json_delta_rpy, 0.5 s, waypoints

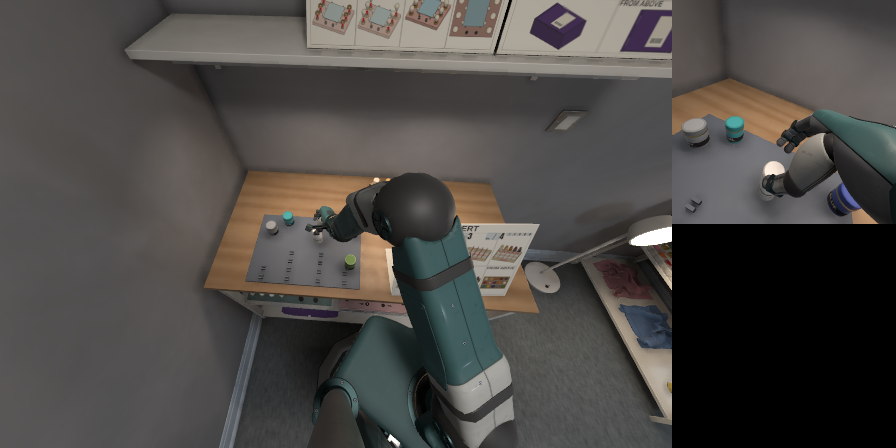R 317 529 124, -22 37 -90, 86 51 0, 46, tips 15 17 124, 24 77 126, 6 77 125. Base. Head 35 58. Camera -4 213 850, 43 30 -85, 58 -82 0

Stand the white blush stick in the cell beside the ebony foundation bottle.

{"arm": {"position": {"x": -0.4, "y": -0.9, "z": -43.2}, "grip": 0.49, "thumb": {"thumb_x": 0.0, "thumb_y": -0.3, "thumb_z": 0.1}, "index": {"index_x": 0.0, "index_y": 0.1, "index_z": 0.0}, "middle": {"middle_x": 0.0, "middle_y": 0.1, "middle_z": 0.0}}, "base": {"forward": 0.1, "left": 0.0, "turn_left": 0.0}}
